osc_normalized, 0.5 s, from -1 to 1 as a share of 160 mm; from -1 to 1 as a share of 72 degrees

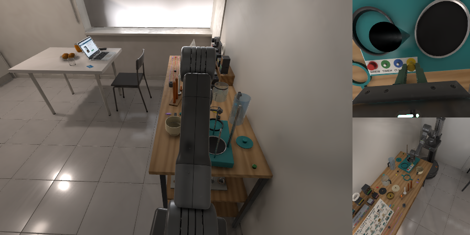R 651 -24 90, 0 0 -100, -100 -3 0, 21. Base. Camera -83 13 780, 76 12 -64, 15 -99 0

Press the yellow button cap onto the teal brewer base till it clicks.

[0.000, 0.008, -0.146, 0.001, -0.006, 0.000, 1.00, 0.000, 0.000, 0.000]
